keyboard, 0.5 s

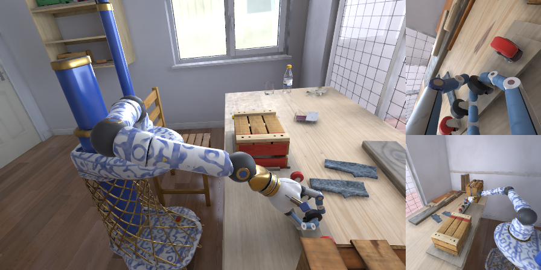R 251 482 395, 77 64 -8, -63 77 7, 25, tips 0 -17 146, 20 11 145, -19 11 145. Base. Camera 1333, -5 48 88, 99 10 0

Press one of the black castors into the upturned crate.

> x20 thumb 0 10 -6 index -12 -7 -6 middle 12 -7 -8
